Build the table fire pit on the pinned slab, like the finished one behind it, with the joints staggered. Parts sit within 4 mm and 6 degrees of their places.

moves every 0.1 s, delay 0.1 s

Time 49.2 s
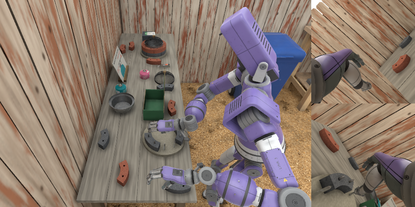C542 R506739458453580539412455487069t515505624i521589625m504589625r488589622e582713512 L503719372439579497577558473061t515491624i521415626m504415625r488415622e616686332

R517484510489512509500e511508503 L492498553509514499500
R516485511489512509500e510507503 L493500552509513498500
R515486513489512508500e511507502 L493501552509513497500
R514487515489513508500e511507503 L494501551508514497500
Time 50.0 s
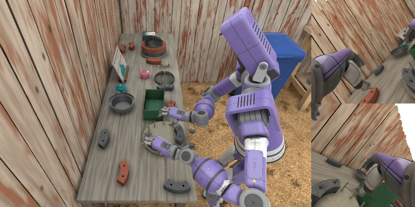C542 R518727470446579529430439537069t515505624i521589625m504589625r488589622e593719515 L498720420454580539568560458061t515491624i521415626m504415625r488415622e584689333

R511489520487512507500 L497507553506513493500
R511490521487513506500 L498508553505514493500
R510491521487513506500e517510496 L498508552505514492500
R509492521487512506500e521513493 L498510554504514492500
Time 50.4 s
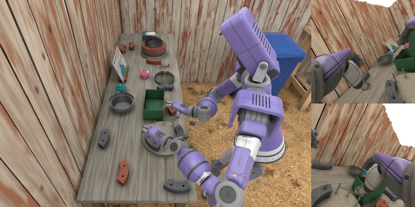C542 R523723479444579523444443561069t515505624i521589625m504589625r488589622e599723515 L497723443472580553565556449061t515491624i521415626m504415625r488415622e565692342

R509493522487512506500e522513490 L499511554503513492500
R509493523487513505500e518510492 L500513555502514491500
R508493523487513505500 L502515554502514491500
R506494522487512504500 L503517550501513492500
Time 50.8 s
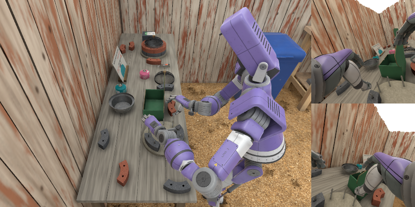C542 R526719488441579517462454580069t515505624i521589625m504589625r488589622e607727512 L498729466494580559561550438061t515491624i521415626m504415625r488415622e547691356

R506496521488511503500 L504518547500512492500
R506496519489510503500 L505518542499511493500
R505497518490509503500 L504519537499510494500e462459552
R504497518490509503500 L504520532498509494500e471465555
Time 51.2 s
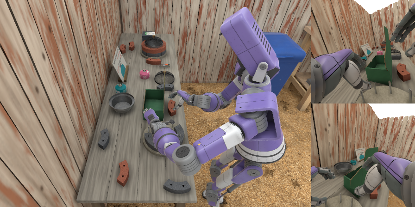C542 R529718497440579513476468592069t515505624i521589625m504589625r488589622e610728512 L500737485512580559555544429061t515491624i521415626m504415625r488415622e529678377

R506496526491508502500e510503499 L506521529497510494500
R508495537493506501500e517504503 L507522526496510494500
R509496547496504501500e524504506 L505516518497508495500
R509499553e526501516 L504510510498504497500
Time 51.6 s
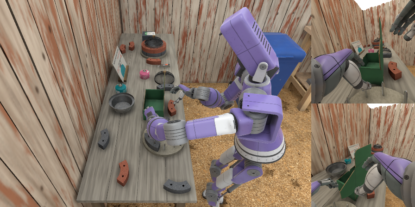C542 R532716515439579509486478597069t515505624i521589625m504589625r488589622e616729513 L503746496527581553547536420061t515491624i521415626m504415625r488415622e523669399

R508501555e527496527 L502505503
R507503556e526492532
R505506555e526489530
R503510556e526488528
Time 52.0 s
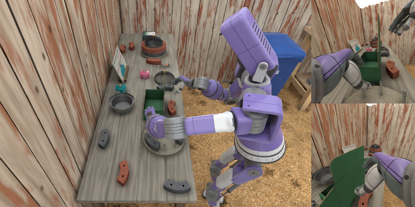C542 R534718539439579509486478596069t515505624i521589625m504589625r488589622e628727525 L503746496528581552547536419061t515491624i521415626m504415625r488415622e523669401

R502511555e524487525
R501515554e521488522 L500501500500501500500
R499519553e517489518 L500500500
R498522552e513489515
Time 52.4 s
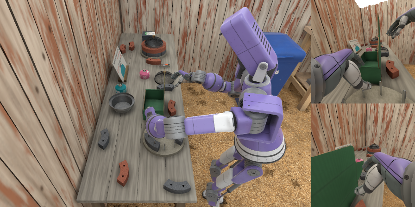C542 R534725562439579509486478596069t515505624i521589625m504589625r488589622e637721535 L503746496528581552547536419061t515491624i521415626m504415625r488415622e523669402

R497525551
R496528549
R494532547
R493534545
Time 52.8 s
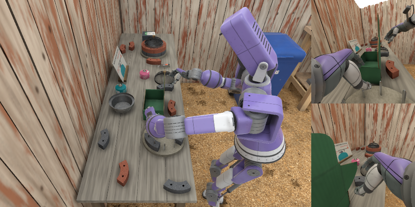C542 R532737583439579509486478596069t515505624i521589625m504589625r488589622e638718540 L503746496528581552547536419061t515491624i521415626m504415625r488415622e523669402

R492536542e488496507
R491539540
R492536532
R492531524
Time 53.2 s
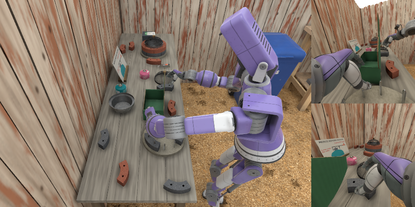C542 R529750598439579510486478597069t515505624i521589625m504589625r488589622e632716542 L503746496528581552547536419061t515491624i521415626m504415625r488415622e523669402

R494523515
R496514506
R498507502
hold
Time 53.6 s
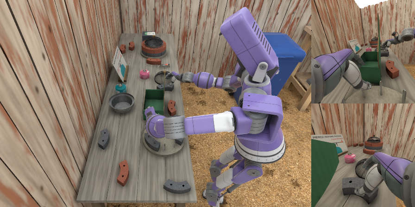C542 R527757602439579510486477596069t515505624i521589625m504589625r488589622e627717541 L503746496528581552547536419061t515491624i521415626m504415625r488415622e523669402

hold
hold
L501504502
L502509505
L504516508
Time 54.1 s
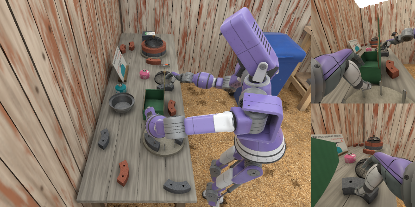C542 R527757602439579510486477596069t515505624i521589625m504589625r488589622e627717541 L504748497528581552547536419061t515491624i521415626m504415625r488415622e523670403

L504522509
L503524507
L502523505
L501518506
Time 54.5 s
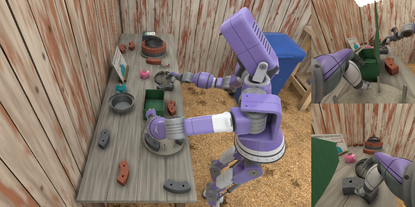C542 R527757602439579510486477596069t515505624i521589625m504589625r488589622e627717541 L505757500528581552546536419061t515491624i521415626m504415625r488415622e525679408

L500511508e505513507
L500505511e504509507
L500501512e503504509
L499499513e503502511
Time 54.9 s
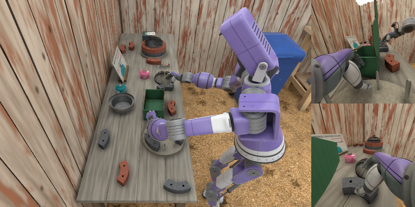C542 R527757602439579510486477596069t515505624i521589625m504589625r488589622e627717541 L505761504528581552546536419061t515491624i521416626m504415625r488415622e527683412

L499501513e504504511
L499501513e504504511
L499500513e504503511
L500500513i500499500e505504511
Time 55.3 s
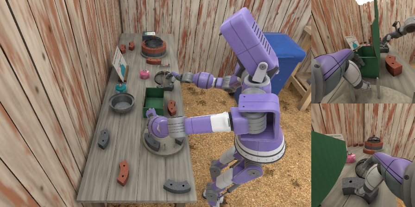C542 R527757602439579510486477596069t515505624i521589625m504589625r488589622e627717541 L505761510528581552546536419061t515491624i521416626m504415625r488415622e529684417

L499499512i500498499e505504509
L499500509
L500501506
hold
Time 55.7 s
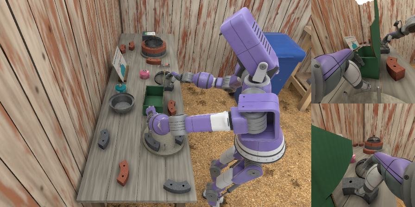C542 R527757602439579510486477596069t515505624i521589625m504589625r488589622e627717541 L504761514528581552547536419062t515491624i521415625m504415625r488415622e530686421

hold
L499499497i500500501
L499497495
L499494493
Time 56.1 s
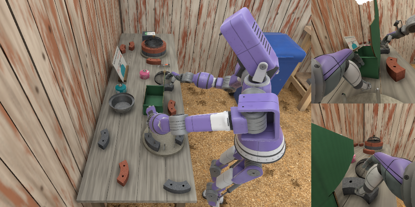C542 R527757602439579510486477596069t515505624i521589625m504589625r488589622e627717541 L504761513528581552547536419062t515492624i521414625m504415625r488415622e530685420

L500493492i500501500
L500495494
hold
hold
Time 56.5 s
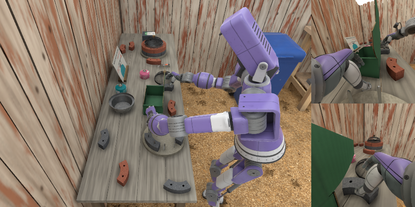C542 R527757602439579510486477596069t515505624i521589625m504589625r488589622e627717541 L504758511528581552547536419061t515492624i521415626m504415625r488415622e528683416

hold
L500497499500497502500t500504500i500496500m500496500r500496500
R500500501 L500492496500495503500
L500485488501492504500m500497500
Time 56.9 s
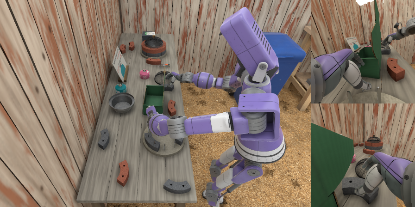C542 R527757602439579510486477596069t515505624i521589625m504589625r488589622e627717541 L504756510523581553550538422068t515495624i521412626m504411625r488411622e528684412

L499479482502490506500
R500500500 L497478475501489508500
L495480469500488509500e530542447
L493481463499486509500
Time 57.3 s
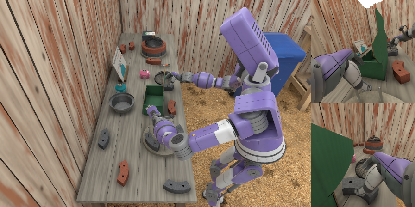C542 R527757603439579510486477596069t515505624i521589625m504589625r488589622e627717541 L503748500506583556557543430069t515495624i521412626m504411625r488411622e535697389

L491482461499485509500
L491485458498484509500
L491487456497484510500
L491489456496484509500
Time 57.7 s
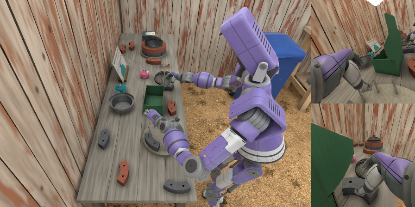C542 R527757603439579510486477596069t515505624i521589625m504589625r488589622e627716541 L498741481482584551565549442069t515495624i521411626m504411625r488411622e551709373

L491490457495484508500
L491492456494484507500e520503478
L492494456493485506500
L491495456492484505500
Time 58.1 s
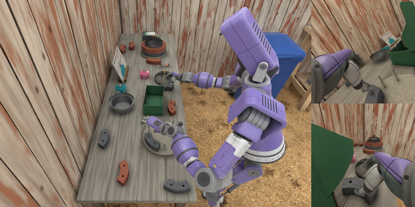C542 R527757603439579510486477596069t515505624i521589625m504589625r488589622e627717541 L493737459461585534573552455069t515495624i521411626m504411625r488411622e560711363

L490495456492484504500
L490497456491484503500
L490498454490484502500
L489499454490484501500e503490486
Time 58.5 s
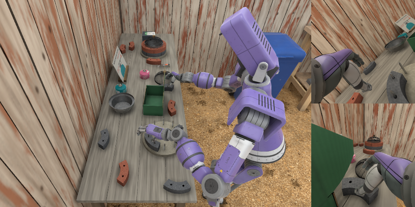C542 R527757603439579510486477596069t515505624i521589625m504589625r488589622e627717541 L489736438451587512580549466069t515495624i521411626m504411625r488411622e565709356

L489500454491484500500
L488501454491484499500
L488502453491484497500
L488503452491484496500
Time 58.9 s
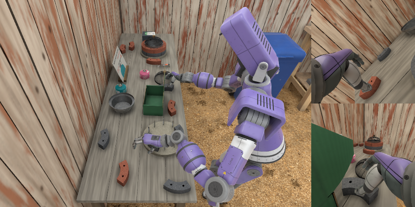C542 R527757603439579510486477596069t515505624i521589625m504589625r488589622e627717541 L484736417454588489588544480069t515495624i521411626m504411625r488411622e566705351

L488504453492484495500e497490492
L487506452493483495500e495490494
L486507451493483494500
L486508451494484493500
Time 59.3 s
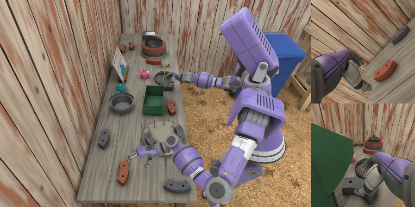C542 R527757603439579510486477596069t515505624i521589625m504589625r488589622e627717541 L479739397465589472593536496069t515495624i521411626m504411625r488411622e565701348

L487510451495484493500
L487513451496484492500
L487516452498484492500
L487516456499484492500
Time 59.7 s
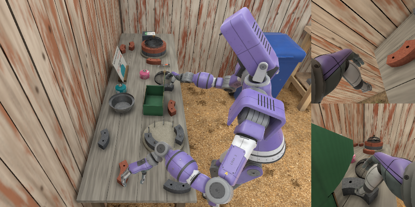C542 R527757603439579510486477596069t515505624i521589625m504589625r488589622e627717541 L474745373486591461595523520069t515495624i521411626m504411625r488411622e563699348

L489517463499485492500e490501509
L492514474500488494500e490501509
L496509485500493497500
L498506492500497499500
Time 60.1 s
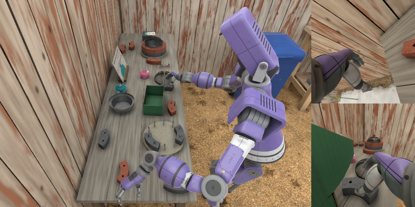C542 R527757603439579510486477596069t515505624i521589625m504589625r488589622e627716541 L472750363499591459593516534069t515495624i521411626m504411625r488411622e560700352

hold
hold
hold
hold
R496506500t500506500i500495500m500495500r500495500
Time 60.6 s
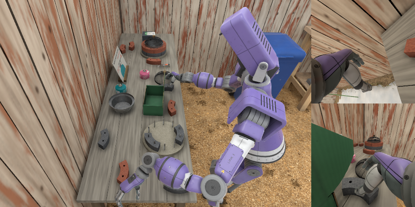C542 R527757603439579510486477596069t515505624i521589625m504589625r488589622e627717541 L472751363499591460592516535069t515495624i521411626m504411625r488411622e559700352

R493512500
R492518500500500499500t500506500i500495500m500495500r500495500
R493521500t500505500i500495500m500495500r500495500
R495522499t500505500i500495500m500495500r500495500
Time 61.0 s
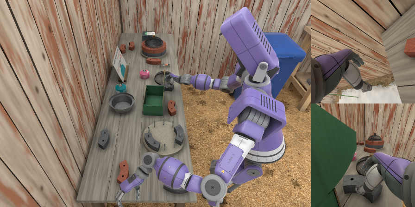C542 R524766603440579510486477596055t515512624i521582625m504582626r488582622e621718539 L472751363499591459592516535069t515495624i521411626m504411625r488411622e559700352

R497519499t500504500i500495500m500495500r500495500
R499514500t500504500i500495500m500495500r500495500
R499509500t500504500i500495500m500495500r500495500
R500504500i500495500m500494500r500495500
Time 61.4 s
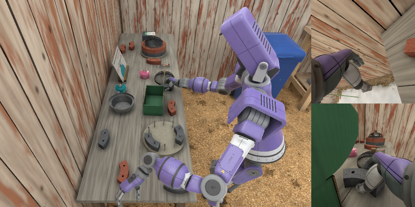C542 R523771602440579510486477596045t515516624i521576625m504576626r488576622e617719536 L472751363499591459592516535069t515495624i521411626m504411625r488411622e559700352

R500502500t500499500i500495500m500494500r500495500
Ri501500500m500494500r500495500
Rt500508499i500496499m500498499r500495500
Rt502525495i500487497m500495498
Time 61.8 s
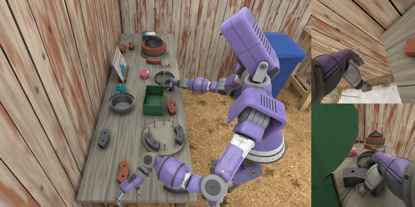C542 R523771603440579510486477596043t515516624i521575625m504573626r488571622e617719536 L472751363499591459592516535069t515495624i521411626m504411625r488411622e559700352

Rt503539488i499479494m501491496
Rt504540487i499477494m501488496r500493498
Rt504540486i499475493m501486495
hold
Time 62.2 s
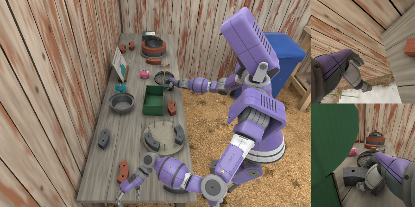C542 R523771602440579510486478596039t516519624i521575625m504573625r487570622e617719536 L472751363499591459592516535069t515495624i521411626m504411625r488411622e559700352

R500497500m500486496
R500494500500500500500m500487496
R501489500
R504483500
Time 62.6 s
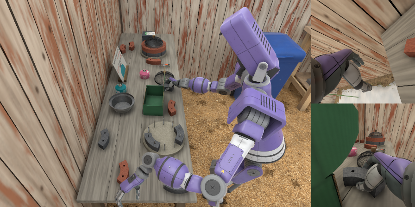C542 R523769602440579510486478596039t516518624i521573625m503571625r487568621e618719537 L471751363499591459592516535069t515495624i521411626m504411625r488411622e559700352

R515481498e526498509
R526481496t502541485i499477494m501489497e537498509
R533484494e542498506
R534484491e542498503
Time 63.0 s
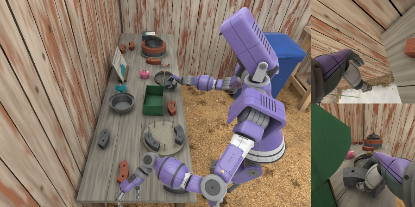C542 R535762601440579510486478596039t515518624i520573625m504572625r487568621e632718540 L472751363499591459592516535069t515495624i521411626m504411625r488411622e559700352

R532485483e541499497
R528484473500502500500e537502490
R520485463500504500500e527508482
R513488454500506500500e518514473
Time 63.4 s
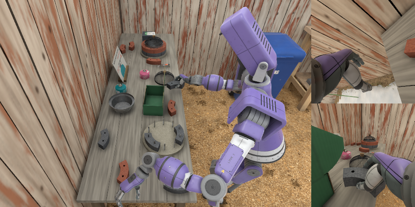C542 R545756590441580511489478597039t515518624i520573625m504572625r487568621e647719535 L472751363499591459592516535069t515495624i521411626m504411625r488411622e559700352

R506488450500507501500e508517468
R502487447500507501500e501518465
R500489447500507500500e497517464
R499490446500507500500e494516462
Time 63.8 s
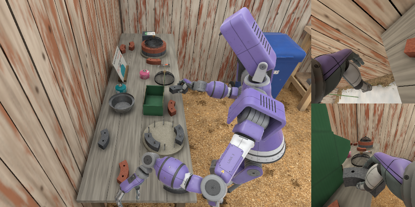C542 R547752569442579518499477597039t515518624i520573625m504572625r487568621e649727521 L472751363499591459592516535069t515495624i521411626m504411625r488411622e559700352

R499491445500506500500e492514460
R499493444499506500500e490513458
R498493444499507500500e489509467
R497494445500507500500e488505484
